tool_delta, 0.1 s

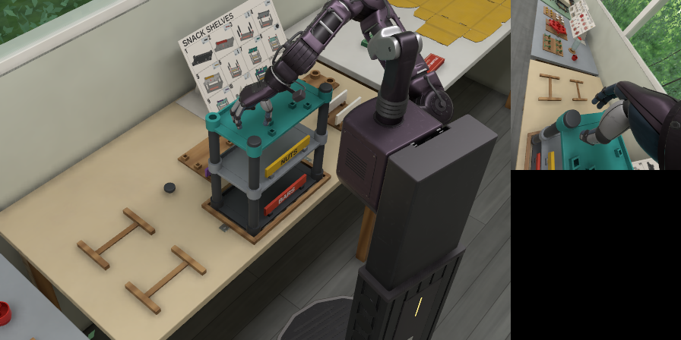R 0 1015 1159, -4 100 0, -99 -4 -10, 49, tips 12 8 104, 20 70 106, 6 70 105, -8 34 56, -18 33 50. Base. Camera 1405, 0 71 70, 100 -1 0

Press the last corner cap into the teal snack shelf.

R499499500500500500501t500500500i500500500m500500500r500500500l500500499 B499504500
